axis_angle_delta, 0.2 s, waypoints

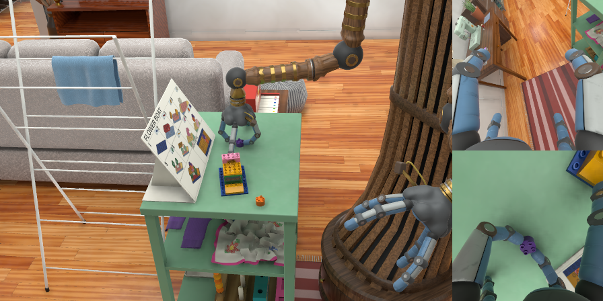R 496 -400 768, 4 4 -100, 75 -66 0, 29, tips 0 -25 163, 146 0 158, 0 23 163, -142 0 161. L 589 491 1042, 71 -27 -65, -29 -95 8, 195, tips 0 110 179, 110 0 179, 0 -110 179, -110 0 179. Base. Camera 1195 1073 1869, -33 -75 -57, -90 44 -7

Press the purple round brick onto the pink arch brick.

right position: 0.0 0.0 0.5; gripper: 1.3; thumb: 0.0 0.5 -0.3; index: -0.8 0.0 0.6; middle: 0.0 -0.7 -0.5; ring: 0.6 0.0 0.5
left position: 0.0 0.0 0.0
base: 0.0 0.0 0.0
